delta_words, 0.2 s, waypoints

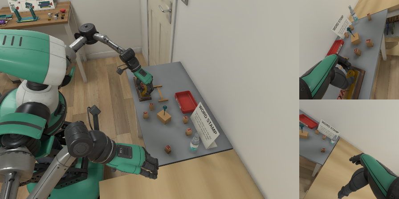R -54 539 242, 0 100 0, 100 0 10, 96, tips 15 -12 123, 21 106 124, 4 106 125, -13 107 122, -28 104 102. L -39 722 757, -3 100 1, -89 -3 46, 18, tips 16 -30 124, 24 -63 125, 6 -63 125, -9 -40 60, -21 -40 55. Camera 765, -1 72 69, 100 1 0

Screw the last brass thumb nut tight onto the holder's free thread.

R right 0 L right 1 up 1 near 1 tipnear 1 cw 5 tipright 1 close 13t500500500i500500500r500500501l500500500
